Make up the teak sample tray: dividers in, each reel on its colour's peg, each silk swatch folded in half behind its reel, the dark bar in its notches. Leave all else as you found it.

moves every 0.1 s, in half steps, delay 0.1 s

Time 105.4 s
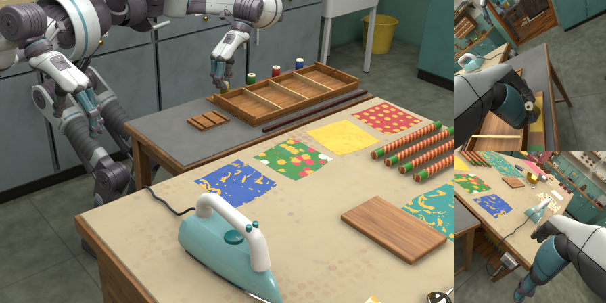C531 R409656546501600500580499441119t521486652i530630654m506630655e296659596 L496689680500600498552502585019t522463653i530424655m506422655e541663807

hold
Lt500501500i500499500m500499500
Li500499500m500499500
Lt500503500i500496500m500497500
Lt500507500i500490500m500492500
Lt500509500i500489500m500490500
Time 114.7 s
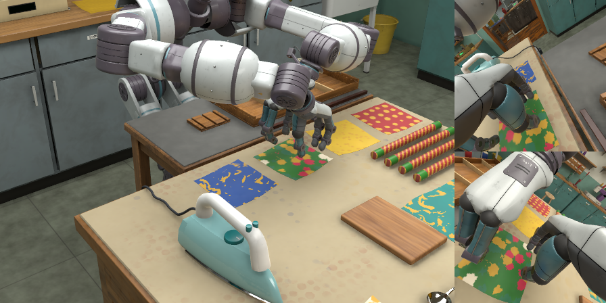C531 R554688570502600502574497567043t521526653i530589655m506590654e432626584 L534688591497600498574503568042t521473653i530411655m506411655e609663703

Re503506499
hold
hold
R500500500
hold
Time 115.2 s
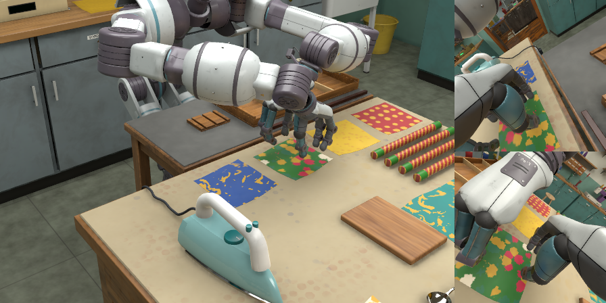C531 R554688570503600502574497567043t521526653i530589655m506590654e432627584 L534688591497600498574503568042t521473653i530411655m506411655e609663703

hold
R500502500 L500502500
R501506498 L500504500
R499512497 L502510501
R499518497 L502514501
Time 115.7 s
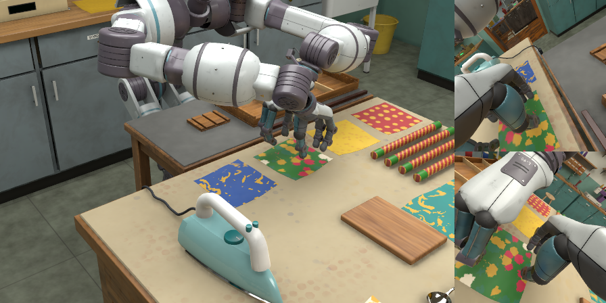C531 R554689569503600502574497567043t521526653i530589655m506590654e432628584 L534689591497600498574504568042t521473653i530411655m506411655e609663703

R499522496 L502518501
R499524496 L500518500
R499524496 L500520500
R499522496 L500520500
